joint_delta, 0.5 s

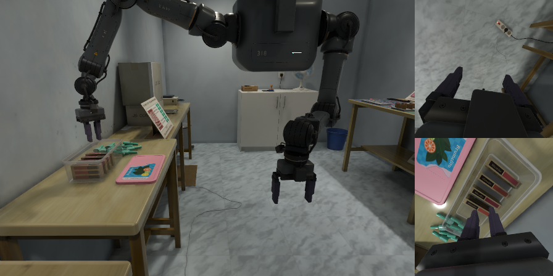R joints -31 118 -72 90 17 24 -119, 85 -746 138, 0 0 -100, 70 -72 0, 25. L joints 8 -6 -38 86 -1 -96 40, 390 -38 14, 0 0 -100, 0 -100 0, 94. Torso joints 440. Base. Camera 1020 -326 408, -96 4 -29, 5 100 -1

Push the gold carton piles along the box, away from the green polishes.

R618456383494483492843500 L501500499500500500500500 B500500500
